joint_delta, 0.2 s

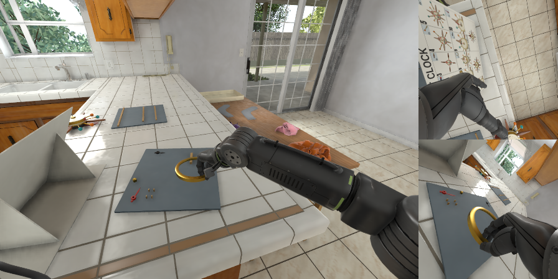R joints 91 -5 -85 75 74 -52 22, 499 242 109, 6 12 -99, 45 88 14, 5, tips 13 32 105, 20 48 105, 6 49 106, -8 34 49, -17 32 45. L joints 5 126 -27 39 121 -80 -166, 242 824 342, 28 85 -44, 16 41 90, 61, tips 13 11 103, 13 -89 104, 5 -37 63, -8 -34 56, -18 -32 50. Torso joints 700. Base. Head 27 30. Camera 134 45 475, 77 39 -50, 45 -89 0

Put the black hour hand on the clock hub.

R498504501500502502496495t502518493i498492497m499490495r500500500l500500500 L501504500509500501507500t500500500i500500500m500500500r500500500l500500499 B504496487
